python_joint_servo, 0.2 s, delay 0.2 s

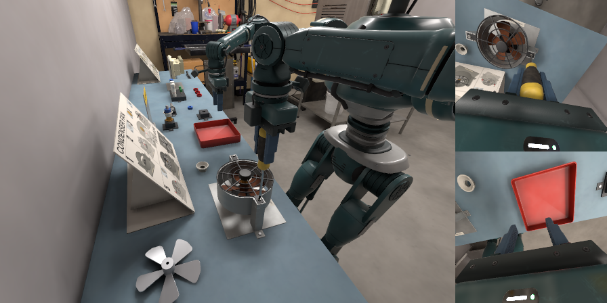R joints 116 68 -123 111 -85 79 40, 411 -343 181, 0 -1 -100, -2 -100 1, 58. L joints 103 38 -95 103 -79 91 -112, 447 141 256, 0 1 -100, -5 100 1, 30. Torso joints 445. Base. Camera 637 464 508, -26 -79 -56, -95 32 0
right.servo_j([2.026, 1.193, -2.153, 1.934, -1.476, 1.379, 0.703])
right.gripper.move(0.058)
left.servo_j([1.796, 0.656, -1.654, 1.791, -1.386, 1.593, -1.960])
left.gripper.move(0.030)
torso.move(0.445)
base.move(0.000, 0.000, 0.000)

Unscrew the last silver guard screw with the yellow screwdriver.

right.servo_j([2.028, 1.193, -2.152, 1.933, -1.474, 1.382, 0.702])
left.servo_j([1.843, 0.657, -1.716, 1.796, -1.355, 1.553, -0.996])
left.gripper.move(0.000)
torso.move(0.444)
